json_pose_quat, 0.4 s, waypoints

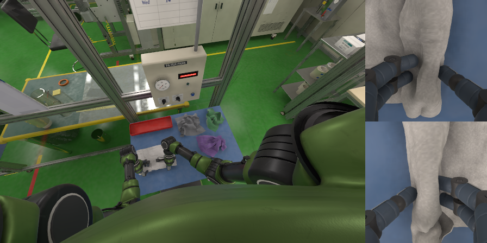R 274 62 849, -4 23 -97, 100 0 -4, 21, tips 0 -19 146, 12 17 146, -12 21 147. L 277 213 847, -4 -23 -97, -100 0 4, 24, tips 0 21 146, 12 -17 146, -12 -23 148. Base. Camera 94 -14 1823, 45 -11 -88, -23 -97 0
{"right": {"position": [0.274, 0.062, 0.849], "rotation": [0.096, -0.703, -0.702, -0.065], "gripper": 0.021, "thumb": [0.000, -0.019, 0.146], "index": [0.012, 0.017, 0.146], "middle": [-0.012, 0.021, 0.147]}, "left": {"position": [0.277, 0.213, 0.847], "rotation": [0.095, 0.703, -0.702, 0.066], "gripper": 0.024, "thumb": [0.000, 0.021, 0.146], "index": [0.012, -0.017, 0.146], "middle": [-0.012, -0.023, 0.148]}, "base": [0.000, 0.000, 0.000]}

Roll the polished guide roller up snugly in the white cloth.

{"right": {"position": [0.274, 0.062, 0.847], "rotation": [0.075, -0.704, -0.701, -0.083], "gripper": 0.041, "thumb": [0.000, -0.034, 0.146], "index": [0.012, 0.033, 0.147], "middle": [-0.012, 0.033, 0.147]}, "left": {"position": [0.275, 0.212, 0.845], "rotation": [0.076, 0.701, -0.704, 0.080], "gripper": 0.041, "thumb": [0.000, 0.034, 0.146], "index": [0.012, -0.033, 0.147], "middle": [-0.012, -0.033, 0.147]}}
